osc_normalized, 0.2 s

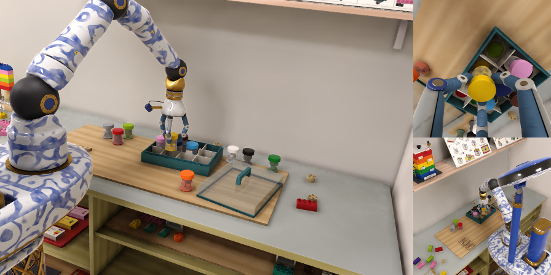R 531 -154 116, 0 0 -100, 98 18 0, 38, tips 0 -27 145, 23 13 145, -23 13 145. Base. Camera -629 -697 625, 88 31 -36, 36 -93 10

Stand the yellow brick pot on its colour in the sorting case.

[-0.004, 0.002, -0.143, -0.014, 0.002, 0.001, 0.67, 0.000, 0.000, 0.000, 0.000, 0.000, 0.000, 0.000, 0.000, 0.000, 0.000, 0.000, 0.000]
